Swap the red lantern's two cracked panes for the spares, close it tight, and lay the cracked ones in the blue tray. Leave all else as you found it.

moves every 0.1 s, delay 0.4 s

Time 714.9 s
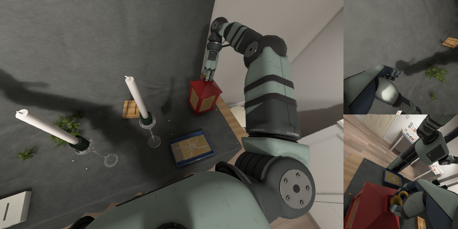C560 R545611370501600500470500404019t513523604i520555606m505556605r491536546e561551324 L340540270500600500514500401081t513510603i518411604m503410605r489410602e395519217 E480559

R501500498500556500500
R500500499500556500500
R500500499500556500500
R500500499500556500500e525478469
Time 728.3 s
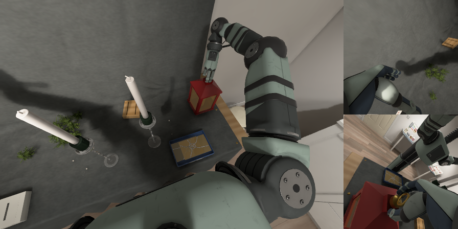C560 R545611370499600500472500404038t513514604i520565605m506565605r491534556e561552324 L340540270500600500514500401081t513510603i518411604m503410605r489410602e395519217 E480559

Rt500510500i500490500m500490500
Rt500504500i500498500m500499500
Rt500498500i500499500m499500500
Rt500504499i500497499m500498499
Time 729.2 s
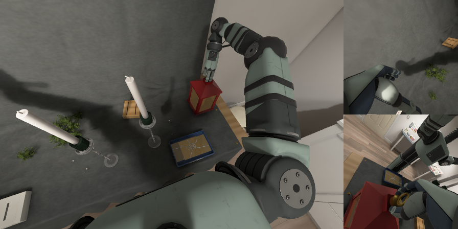C560 R545611370499600500472500404022t513522604i520556605m506556604r491534555e561552324 L340540270500600500514500401081t513510603i518411604m503410605r489410602e395519217 E480559

R501500498500544500500t501511497r500500498
R502500498500554500500t501512497m499495498r500500498
R501501498500556500500t502512497r500500498
R500501499500556500500t503513497i499493499m499494498r500501498
R500501499500556500500t503514496r500501498e530471470
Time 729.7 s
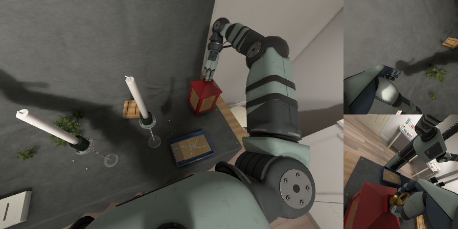C560 R545611370499600500451500413021t512522604i520556605m506556605r491534552e568548322 L340540270500600500514500401081t513510603i518411604m503410605r489410602e395519217 E480559

R500501499500556500500t503516496i499492498m500494498r500501498
R500501499500555499500r500501498
R500501499500555499500t503517495m500493498
R500501499500556499500
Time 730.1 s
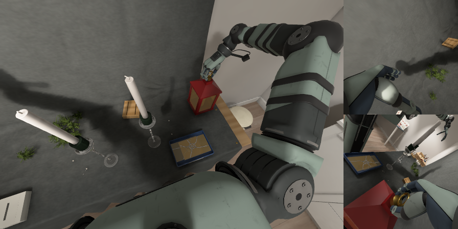C559 R545611370499600500402499478021t512522604i520555605m505555604r491535550e580535311 L340540271500600500514500401081t513510603i518411604m503410605r489410602e394519217 E480559

R501501499500556499500
R501501499500556499500
R501501499500556499500e470483504
R501501499500556499500
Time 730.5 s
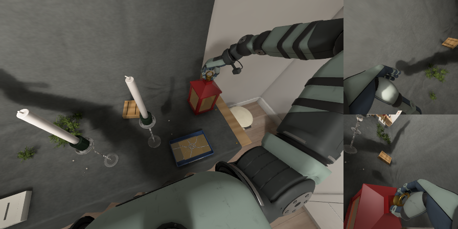C559 R545611370499600500418500558020t512522604i520554605m505555604r491536547e588526299 L340540271500600500514500401081t513510603i518411604m503410605r489410602e394520217 E480559

R501501499500556499500
R501501499500555499500
R501500499500549500500
R501500499500542500500
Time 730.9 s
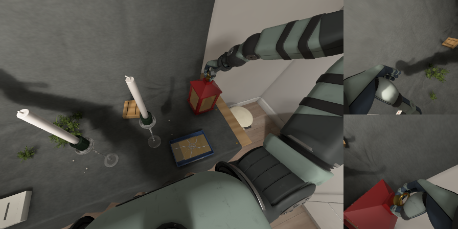C559 R546611370499600500488500599020t513523604i520555605m505556605r491536547e576519299 L340540271500600500514500401081t513510603i518411604m503410605r489410602e394520217 E480559

R501500499500532500500
R501500499500522500500t500511498i499494499m500494498
R501500499500511500500
hold
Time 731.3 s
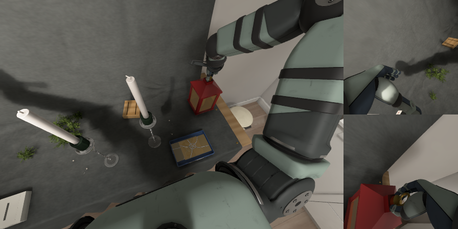C560 R546611370499600500559500580020t513523604i520555605m505556605r491536547e554518306 L340540271500600500514500401081t513510603i518411604m503410605r489410602e395519217 E480559

Rt501512497
R501500499500500500500t501514496i498493498m500493498
Rt501511497i499494498m500494498
R502500499500499500500t500504499i500498499m500498499
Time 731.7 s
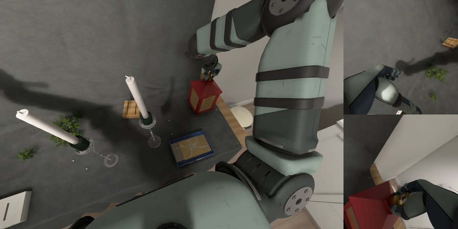C560 R545611370500600500579500561020t513523605i521555605m505556605r491536547e548520308 L340540271500600500514500401081t513510603i518411604m503410605r489410602e395519217 E480559

R502500498500498501500t500499500i501500500m499500500
R502499498500497501500i500501500m500501500
R502500499500494500500t500499500i500501500m500501500
R502500499500485500500t500499500i499501500m500501500
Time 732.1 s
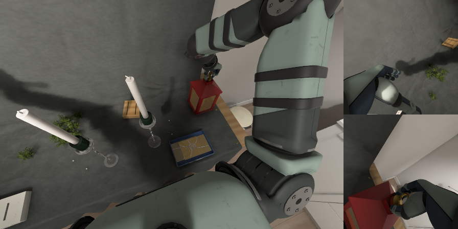C560 R545611370500600500579500562020t513523605i521555605m505556605r491536547e548520308 L340540271500600500514500401081t513510603i518411604m503410605r489410602e395519217 E480559

R502500499500475500500t500497500i500503500m500503500
R502500499500461501500t500493500i499508500m500506500r500499502
R502500499500450501500t500493500i499508500m500507500r500499504
R502500499500445501500r500499504e563506483
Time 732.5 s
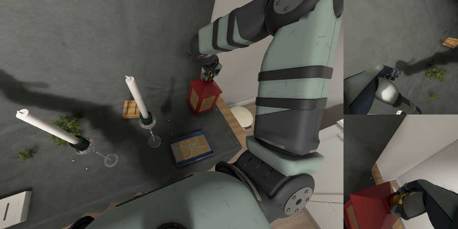C560 R546611370500600500571500571024t513521605i521557605m505558605r491536547e551518307 L340540271500600500514500401081t513510603i518411604m503410605r489410602e395519217 E480559

R501500499500444501500t500498500i500502500r500499505
R500500500501444501500r500499504
R500499501501443501500r500499504
R500499500500443501500
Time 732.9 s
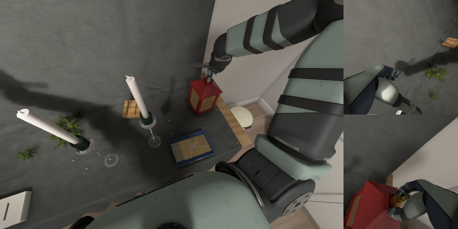C559 R546611370500600499511501599038t513514605i520565605m505564605r491535551e572517300 L340540271500600500514500401081t513510603i518411604m503410605r489410602e395519217 E480559

R501499499500443501500
R502499500500444501500
R502500500500444501500
R501500499500444501500
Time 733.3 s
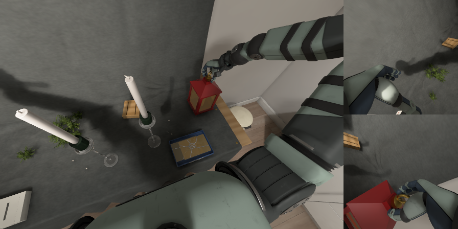C559 R545611370500600500434500575039t513514605i520565605m505565605r491534555e587525298 L340540271500600500514500401081t513510603i518411604m503410605r489410602e394520217 E480559

R501499499500444501500
R500499498500444500500
R500499498500444500500
R501499498500445500500
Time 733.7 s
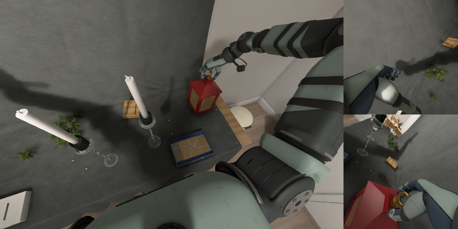C559 R545611370499600500400499501039t513514605i520565605m505565605r491533556e582533308 L340540271500600500514500401081t513510603i518411604m503410605r489410602e394520217 E480559

R501499498500447500500e465527520
R501499498500459500500
R500499498500473500500
R501499498500486500500
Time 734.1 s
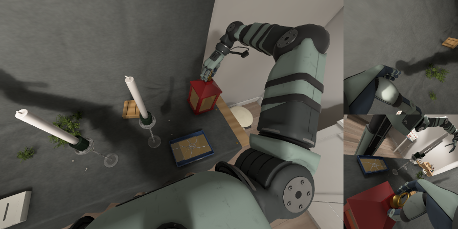C560 R546611370499600501433500426039t513514605i520565605m505565605r491534556e569546320 L340540271500600500514500401081t513510603i518411604m503410605r489410602e394519217 E480559

hold
hold
hold
R501500499
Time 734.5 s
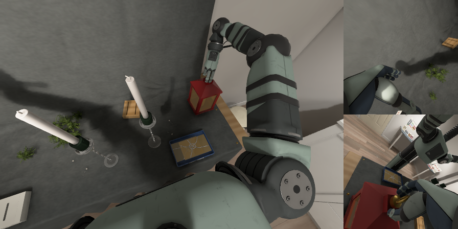C560 R545611370499600501472500404039t513514605i520565605m505565605r491534556e561551324 L340540270500600500514500401081t513510603i518411604m503410605r489410602e395519217 E480559

hold
hold
R501499497
hold
hold
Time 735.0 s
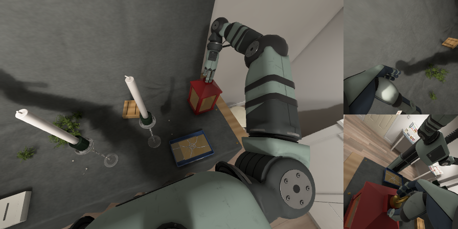C560 R545611370499600500472500404039t513514605i520565605m505565605r491534556e561551324 L340540270500600500514500401081t513510603i518411604m503410605r489410602e395519217 E480559

hold
Rt500502500i500498500m500498500
Rt500506500i500494500m500495500
Rt500509500i500491500m500492500
Rt500510500i500494500m500490500
Rt500505500i500494500m500495500
Rt500500499i500497500
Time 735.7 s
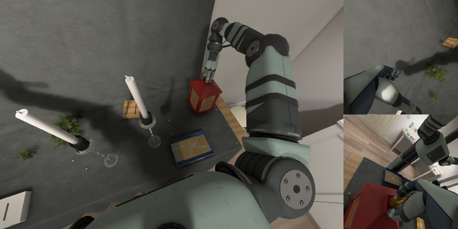C560 R545611370499600501472500404037t513514605i520564606m505564605r491534556e561550324 L340540270500600500514500401081t513510603i518411604m503410605r489410602e395519217 E480559

Rt500506498i499496499m500498499r500500499
Rt501513496i499495498m500495497r500500497
R500500499500504500500t501516496i499494498m500494497
R500500499500523500500t501512497i499496499m500496498
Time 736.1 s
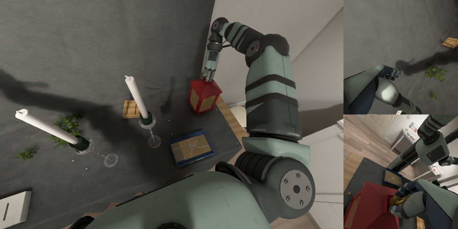C560 R545611370499600500472500404023t513520605i520556606m505557606r491534556e561550324 L340540270500600500514500401081t513510603i518411604m503410605r489410602e395519217 E480559

R501500498500544500500i499495499m500495499r500500498
R501500498500554500500r500500498
R500501498500556500500r500500498
R500501498500556500500t501513497i499494499m500494498r500500498
R500501499500556500500t501512497i499495499r500501498
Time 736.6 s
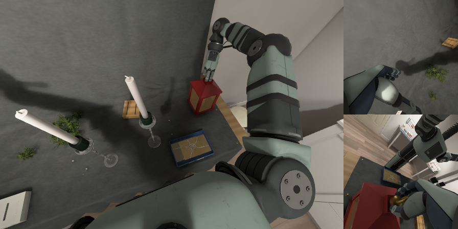C560 R545611370499600500451500413021t513523604i520555605m505556605r491534553e567547321 L340540270500600500514500401081t513510603i518411604m503410605r489410602e395519217 E480559

R500501499500555500500t502514497m500494498r500501498
R500501499500555500500t503516496i499494498m500493498r500501498e524480470
R500502499500556500500t503517495r500501498
R500502499500556499500
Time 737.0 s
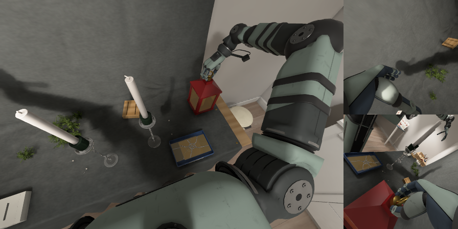C559 R545611370499600500402500478020t512522604i520555605m505556605r491534550e580534310 L340540271500600500514500401081t513510603i518411604m503410605r489410602e394520217 E480559

R501502499499556499500r500501499
R501502499499556499500
R501501499500556499500
R501501499500556499500t503515496i499493498m499491497e454483512
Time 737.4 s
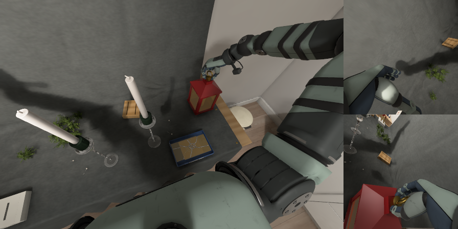C559 R545611370499600500418499558020t512523604i520554605m505556605r491535548e588526299 L340540271500600500514500401081t513510603i518411604m503410605r489410602e394520217 E480559

R501501499500556499500
R502501499500555499500
R502501499500550499500
R501500499500542500500
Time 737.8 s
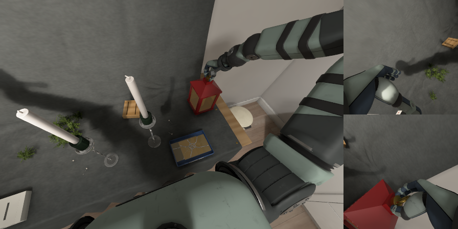C559 R545611370499600500488500599020t512524604i520555605m505557605r491536547e576518299 L340540271500600500514500401081t513510603i518411604m503410605r489410602e394520217 E480559

R501500499500531500500
R502500498500522500500t500512496i499493498m500493497
R502500498500512500500t500511497i499494498m500494497
hold
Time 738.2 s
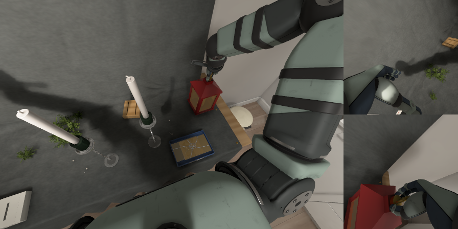C560 R546611370500600501560500580020t514523604i520555605m504556605r491536547e554518306 L340540271500600500514500401081t513510603i518411604m503410605r489410602e395519217 E480559

Rt499513497
Rt500514496i499492498m500493498
Rt500511497i499494499m500494498
R501500499500498500500t500504499i500498499m500498499
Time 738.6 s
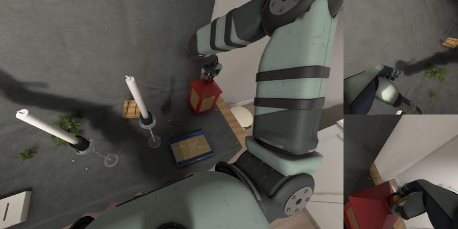C560 R546611370500600501579500561020t514523604i520555605m504556605r491536547e548520308 L340540270500600500514500401081t513510603i518411604m503410605r489410602e395519217 E480559

R501500499500497500500t500499500i499500500m500500499
R502499499500496500500t500499500i500501500m500501500
R502499499500494501500t500499500
R501500499500486501500t500499500i500501500m500501500
R501500500500475500500t500497500i500503500m500503500
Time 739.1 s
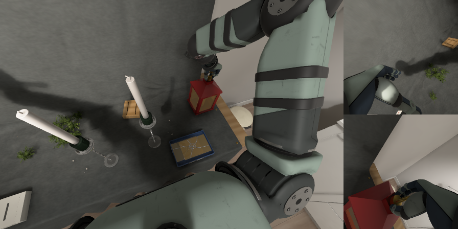C560 R545611370500600501578500562021t514523604i521557605m505557605r491536547e548520308 L340540270500600500514500401081t513510603i518411604m503410605r489410602e395519217 E480559

R502500500500461500500t499492500i500507500m500507500r500499502
R502500499500449501500r500499504e556498485
R502500498500444501500t499495500r500499504
R501500499500444501500t499498500i499502500m501502500r500499505
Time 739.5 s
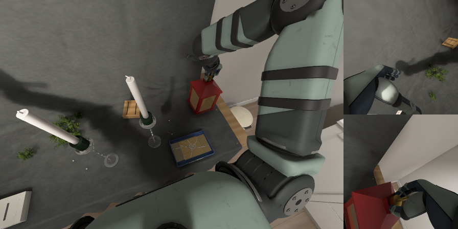C560 R545611370500600500563500577025t514521604i520558605m505558605r491536547e554518306 L340540271500600500514500401081t513510603i518411604m503410605r489410602e395519217 E480559

R500500500500444501500r500499504
R500500500500443501500r500499504
R500499500501443501500
R501499500501443501500
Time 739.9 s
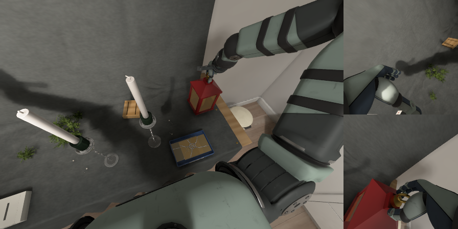C559 R545612370500600500491500600038t513514604i520565605m505565605r491534552e577519299 L340540271500600500514500401081t513510603i518411604m503410605r489410602e394519217 E480559

R502499500500444501500
R502499499500444501500
R501499499500444501500
R500500499500444500500
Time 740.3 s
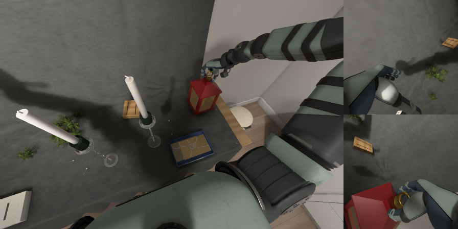C559 R545611370500600500419500559039t513514604i520565605m506565605r491533555e587527300 L340540271500600500514500401081t513510603i518411604m503410605r489410602e394520217 E480559

R500500499500444500500
R501499498500444500500
R501499498500445500500
R501499498500447500500e466528520
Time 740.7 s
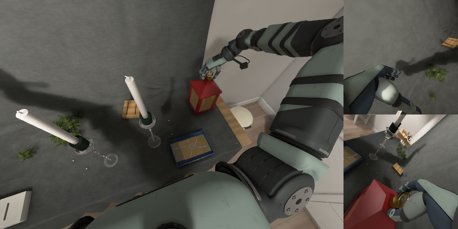C560 R545611370499600501402500480039t513514604i520565605m506565605r491533555e579536312 L340540271500600500514500401081t513510603i518411604m503410605r489410602e394520217 E480559

R501499498499459500500
R500499498499473500500
R501499498500486500500
hold
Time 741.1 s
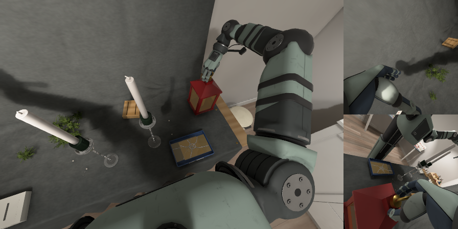C560 R545612370499600501449500414039t513514604i520565605m506565605r491533555e566548322 L340540270500600500514500401081t513510603i518411604m503410605r489410602e394519217 E480559

hold
hold
Rt500502500i500498500m500499500
Rt500505500i500495500m500495500
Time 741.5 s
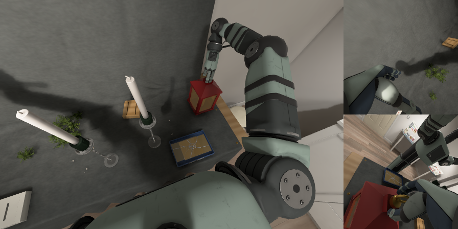C560 R545611370499600500473500404039t513514604i520565605m506565605r491533555e561551324 L340540270500600500514500401081t513510603i518411604m503410605r489410602e395519217 E480559

Rt500509500i500491500m500492500
Rt500510500m500490500
Rt500504500i500495500m500496500
Ri500499500m500496500
Rt500504499i500496499m500498499
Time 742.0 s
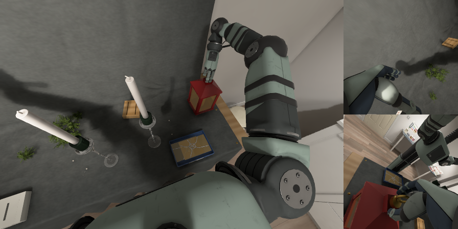C560 R545611370499600500472500404033t513516604i520562605m506563605r491533555e561551324 L340540270500600500514500401081t513510603i518411604m503410605r489410602e395519217 E480559

R501500499t501512497i499494498m500495498r500500498
Rt501517495i499491497m499493497
Rr500500497
Ri499491498m500492498
Rr500500498
Rr500500498
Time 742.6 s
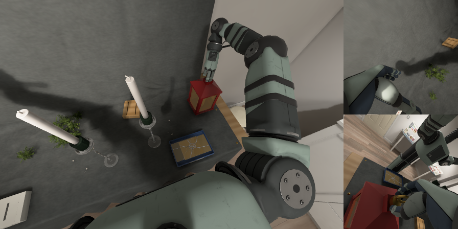C560 R545611370499600500472500404020t513523604i520556605m505556605r491533553e561552324 L340540270500600500514500401081t513510603i518411604m503410605r489410602e395519217 E480559

R501500498500504500500r500500498
R501500498500523500500
R501500498500544500500t501513496i499492498m499495498r500501498
R502501498500554500500t502511497i499494498m499497498r500501498
R502501497500556500500t503512497m500496498r500501498
R501501497500556500500t504513496i499493498m500495498r500501498
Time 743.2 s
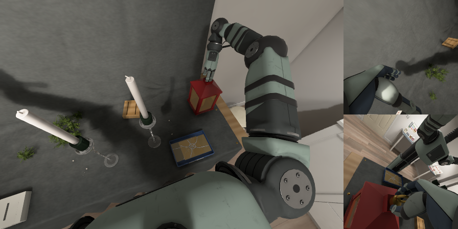C560 R545611370499600500466500406020t513523604i520556605m506555605r491533551e564550323 L340540270500600500514500401081t513510603i518411604m503410605r489410602e395519217 E480559

R500501497500556500500t505515496i499492498m500494498
R500501497500556500500t505516495r500501499e527475469
R500501497499556500500r500501499
R500501497499555499500t506517495
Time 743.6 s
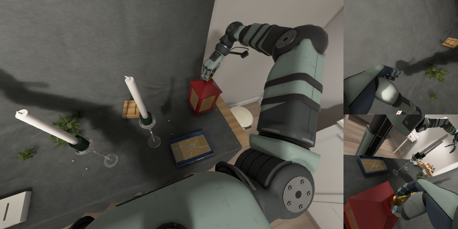C560 R545611370499600501409499458020t511523604i520555605m505555604r491535549e577538314 L340540270500600500514500401081t513510603i518411604m503410605r489410602e394519217 E480559

R499501497499556499500e509484479
R499501497500556499500
R499502497500556499500
R499502497499556499500
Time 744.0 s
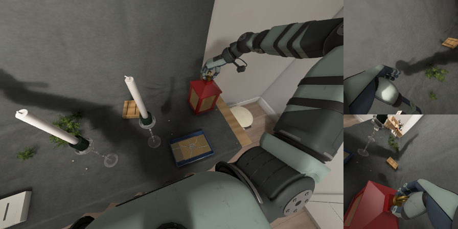C560 R545611370499600500408499540019t510523604i520555605m505555604r491536547e587528301 L340540271500600500514500401081t513510603i518411604m503410605r489410602e394520217 E480559

R499501497499556499500t507515496i498491498
R499501498500556499500
R499501499500555499500
R499500499500549499500t504514496i498489497
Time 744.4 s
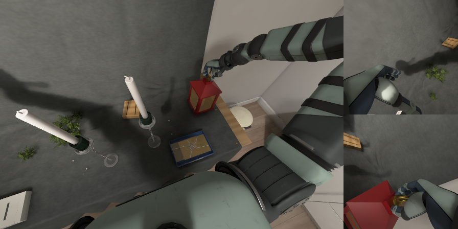C559 R545612370499600500468499595019t511524604i520556605m505555605r491536547e581520298 L340540271500600500514500401081t513510603i518411604m503410605r489410602e394520217 E480559

R499500499500542500500
R499501500500532500500
R499501500500522500500
R499500499500512500500
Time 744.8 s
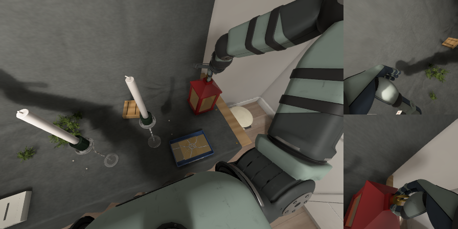C559 R546612370499600500546500589019t514524604i520557606m505555605r491536547e557517305 L340540271500600500514500401081t513510603i518411604m503410605r489410602e395519217 E480559

hold
hold
hold
R499500500499498500500t502511497i499492498m500496499
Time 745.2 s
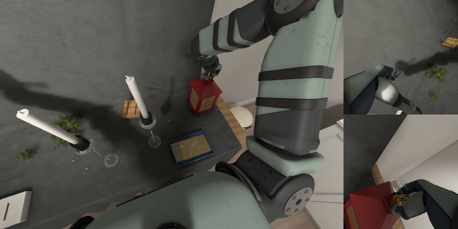C559 R546612370499600501578500562019t514524604i520556606m505555605r491536547e548520308 L340540271500600500514500401081t513510603i518411604m503410605r489410602e395519217 E480559

R499500501499497500500t501504499i500497499m500499499
R499500501500497500500t500499500i500501500m500501500
R500500500500494501500
R500500500500485501500t500499500i500501500m500501500
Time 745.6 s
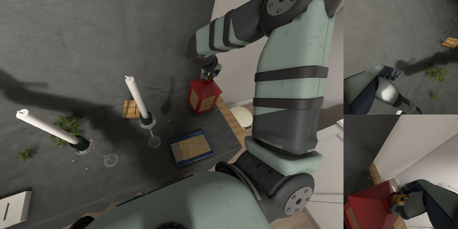C559 R545612370500600501579500561019t514524604i520557606m505555605r491536547e547520308 L340540271500600500514500401081t513510603i518411604m503410605r489410602e394519217 E480559

R500500500500474500500m500501500
R500500499500461500500t500497500i500503500m500502500e539494489
R501501498499450501500t500493500i500506500m500506500r500499502
R502501498500445501500t500493500i500506500m501508500r500499504
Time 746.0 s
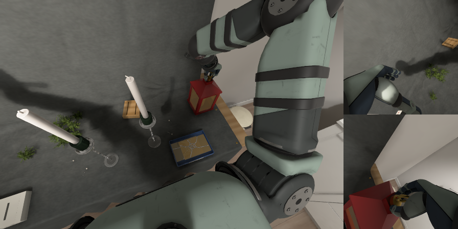C559 R545612370499600500574500567023t513522604i520558606m505557605r491536547e551519307 L340540271500600500514500401081t513510603i518411604m503410605r489410602e395520217 E480559

R502500499500444501500m501507500r500499504
R502500499500444501500r500499505
R501500500500443501500t500498500m500501500r500499504
R500500500501443501500m500499500r500499504
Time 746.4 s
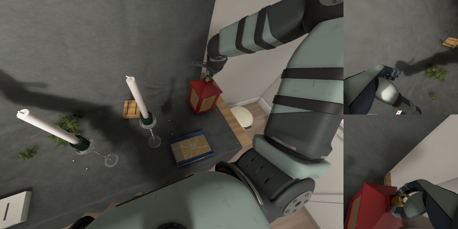C559 R545612370499600500521500598031t513518604i520562606m505561605r491536548e572517301 L340540271500600500514500401081t513510603i518411604m503410605r489410602e395519217 E480559

R501500500501443501500
R502500499500444500500
R502499499500444500500
R501499499500444500500
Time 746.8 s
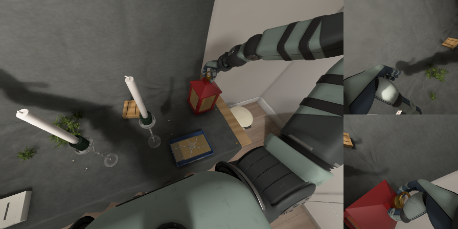C559 R545612370499600500442500581039t513514604i520565606m505566605r491534553e587525298 L340540271500600500514500401081t513510603i518411604m503410605r489410602e394520217 E480559

R501499499500444500500
R501499499500444501500
R501500498500444501500
R501500498500444500500
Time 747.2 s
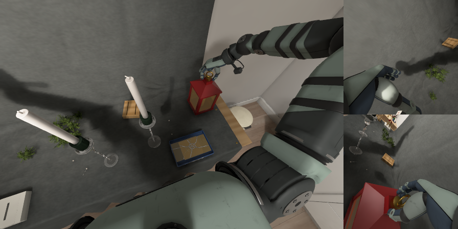C559 R545612370500600501401500511039t513514604i520565606m506565605r491534555e582533309 L340540271500600500514500401081t513510603i518411604m503410605r489410602e394520217 E480559

R501499498500447499500
R500499498499459499500
R500499498499473500500e480511507
R501499498500487500500
